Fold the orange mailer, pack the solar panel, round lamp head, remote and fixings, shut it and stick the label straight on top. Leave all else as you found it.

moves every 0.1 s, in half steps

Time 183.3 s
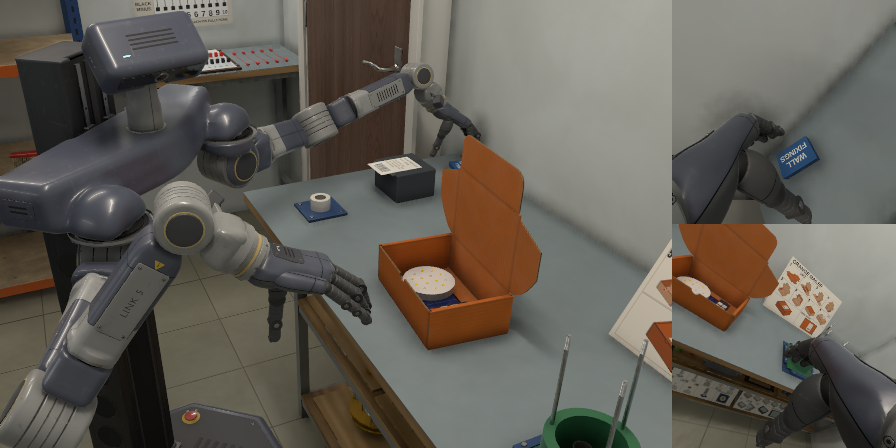C527 R493631427520598505595479523096t515488623i521606624m504606625r487607622l472604602e412645397 L578668668500600500402500482096t515513623i521398625m504393625r488393621l472397603e484638634

L496546499
L498544499500498500500
L499532498
L497518497
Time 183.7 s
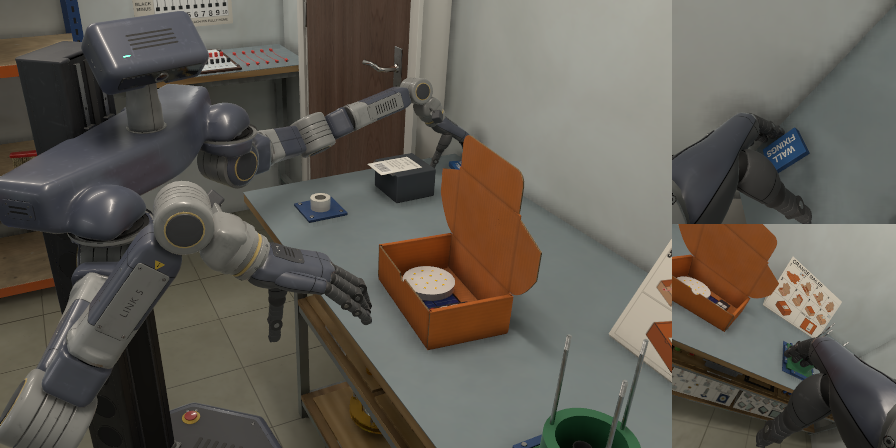C527 R493631427520598505595479523096t515488623i521606624m504606625r487607622l472604602e412645397 L577677668500600500402500481096t515513623i521398625m504393625r488393621l472397603e483644635

L498506499
L498502499i501495498
Li501494498
hold
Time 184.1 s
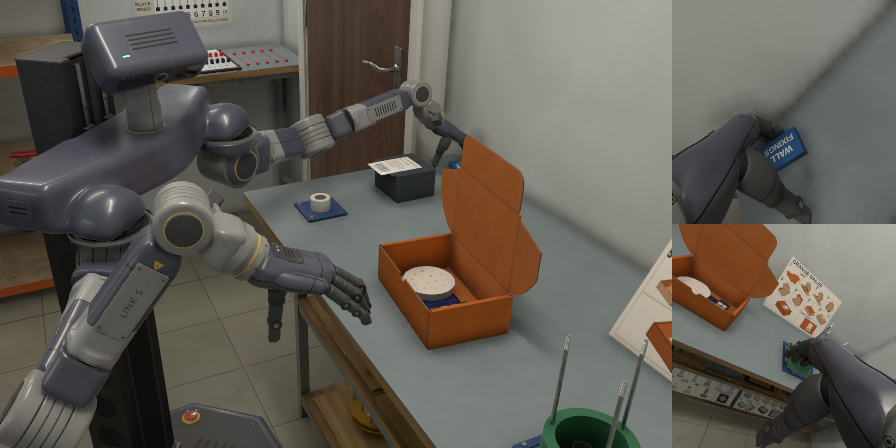C527 R493631427520598505595479523096t515488623i521606624m504606625r487607622l472604602e412645397 L577678668500600500402500481096t515513623i521397625m504393625r488393621l472397603e482644635

Li500497499
L498500501500502500500t500492501i500510501m500508500r500509500l500507504
L496500501t500488501i500512501m500512500r500513500l500510505
L496500501500502500500t500490501i500510500r500512500l500510505
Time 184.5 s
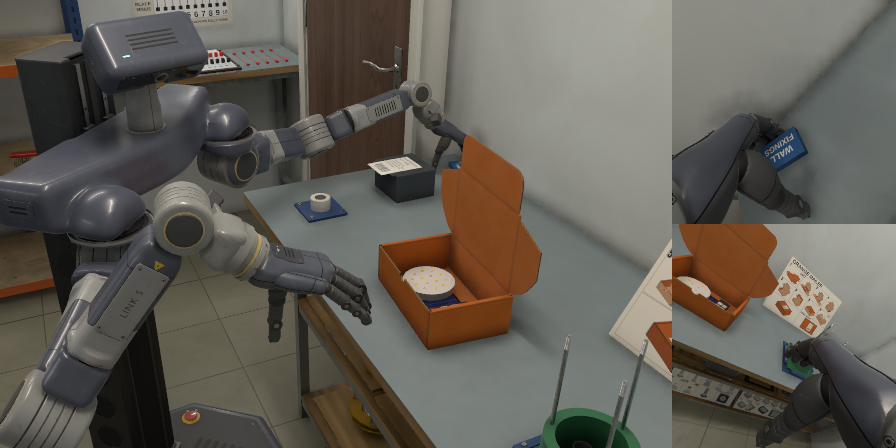C527 R493631427520598505595479523096t515488623i521606624m504606625r487607622l472604602e412645397 L577678668500600500402500482090t515506624i521403625m504399625r488401622l472403606e482645635

Lt500487500i500512500m500513501r500512500l500511503
Lt500487500i500513500m500513500r500512500l500511502
Lt500487500i500513500m500513500r500512500l500513500
Lt500488500i500512500m500512500r500512500l500511500
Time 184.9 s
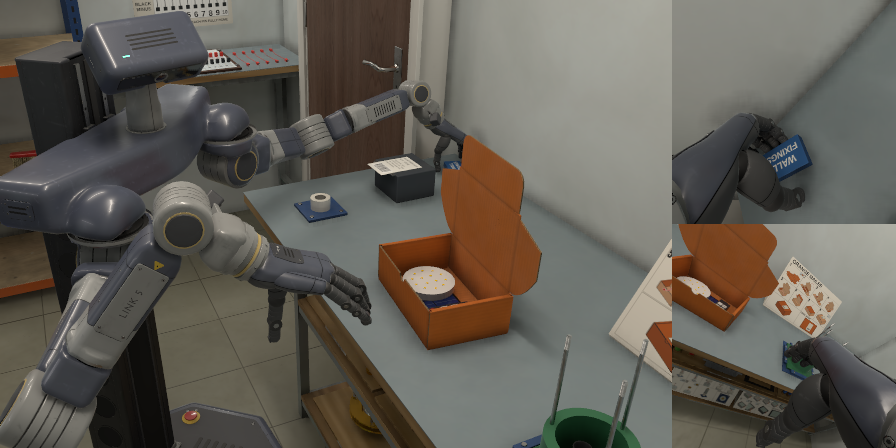C527 R493631427520598505595479523096t515488623i521606624m504606625r487607622l472604602e412645397 L577678668500600500401500483062t515492624i521418625m504413625r488416622l472418609e482645635

Lt500488500i500512500m500512500r500512500l500511500
Lt500489500i500512500m500512500r500512500l500505500
Lt500490500i500505500m500511500r500505500l500505500
Lt500499500i500501500m500498500r500501500l501500500
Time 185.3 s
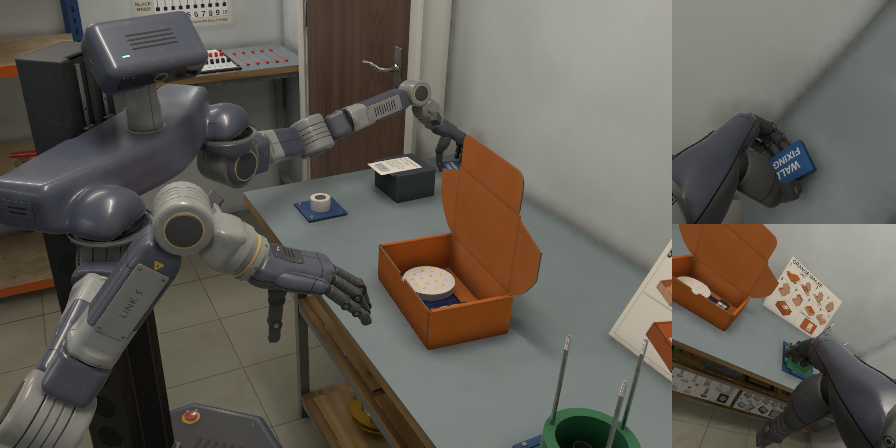C527 R493631427520598505595479523096t515488623i521606624m504606625r487607622l472604602e412645397 L577678668500600500401500483042t515484625i521427626m504427625r487427622l472428609e482644635

Lt501493499i500503499m500497500r500501500
Lt501488498i500506499m500499500r500502499l500499500
Lt501486498i499507499m500502500
Lt500485497i499510498m500505499l500501500
